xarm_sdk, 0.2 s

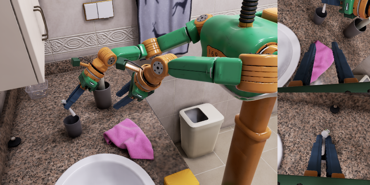R 630 -168 145, 75 6 -66, 6 -100 -3, 7. L 468 -18 222, 42 -57 -70, -44 -81 39, 34. Camera 580 569 642, -24 -80 -56, -95 32 -5
right.set_servo_cartesian([630.1, -167.8, 145.0, -177.7, -48.5, 1.6])
right.set_gripper_position(73)
left.set_servo_cartesian([468.3, -18.2, 221.7, 150.8, -36.4, -10.3])
left.set_gripper_position(359)

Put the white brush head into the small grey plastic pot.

right.set_servo_cartesian([631.0, -169.8, 135.4, -177.7, -48.5, 1.6])
right.set_gripper_position(0)
left.set_servo_cartesian([468.3, -18.3, 221.7, 150.8, -36.5, -10.3])
